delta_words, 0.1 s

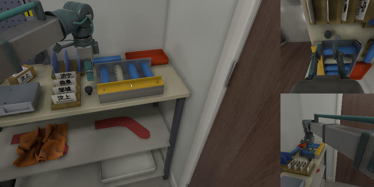R -192 422 613, 0 100 0, -24 0 97, 33. Base. Camera 522, 1 65 76, 100 -1 0

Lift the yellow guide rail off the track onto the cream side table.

R right 61 up 6 away 5 tipaway 0 close 20 B500500500
